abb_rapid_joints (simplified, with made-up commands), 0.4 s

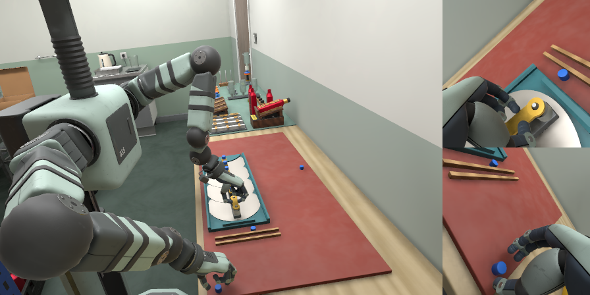R joints 110 58 20 135 0 40 -80, 363 -208 841, 0 0 -100, 91 42 0, 34, tips 13 16 104, 20 63 105, 5 62 105, -8 34 55. L joints 115 -3 30 128 40 45 41, 405 79 860, 1 -20 -98, -99 -17 3, 7, tips 14 -24 91, 15 -51 92, 5 -37 54, -8 -35 49. Torso joints 770. Base. Camera 466 -693 1434, -10 90 -43, 99 6 -10
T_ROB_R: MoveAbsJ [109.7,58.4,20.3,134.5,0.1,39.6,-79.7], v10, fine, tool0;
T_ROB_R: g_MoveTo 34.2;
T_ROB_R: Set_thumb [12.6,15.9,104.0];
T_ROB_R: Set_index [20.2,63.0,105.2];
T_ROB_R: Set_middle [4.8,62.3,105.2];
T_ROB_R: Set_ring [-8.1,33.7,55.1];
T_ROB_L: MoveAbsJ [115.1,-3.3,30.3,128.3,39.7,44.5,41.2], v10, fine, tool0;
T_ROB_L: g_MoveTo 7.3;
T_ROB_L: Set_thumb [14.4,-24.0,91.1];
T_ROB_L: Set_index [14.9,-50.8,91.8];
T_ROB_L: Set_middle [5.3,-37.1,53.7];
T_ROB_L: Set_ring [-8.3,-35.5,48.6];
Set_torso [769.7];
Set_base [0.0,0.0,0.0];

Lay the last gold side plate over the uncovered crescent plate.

T_ROB_R: MoveAbsJ [109.7,58.3,20.3,134.5,0.1,39.5,-79.6], v10, fine, tool0;
T_ROB_R: g_MoveTo 34.0;
T_ROB_R: Set_thumb [12.5,15.9,104.0];
T_ROB_R: Set_index [20.2,63.1,105.2];
T_ROB_R: Set_middle [4.7,62.5,105.3];
T_ROB_R: Set_ring [-8.1,33.6,54.9];
T_ROB_L: MoveAbsJ [113.8,-3.6,29.9,127.2,39.3,44.9,40.8], v20, fine, tool0;
T_ROB_L: g_MoveTo 0.0;
T_ROB_L: Set_thumb [14.0,-26.4,89.6];
T_ROB_L: Set_index [15.4,-46.2,89.7];
T_ROB_L: Set_middle [5.3,-37.1,54.5];
T_ROB_L: Set_ring [-8.2,-34.7,49.1];
Set_base [0.0,-0.1,0.0];
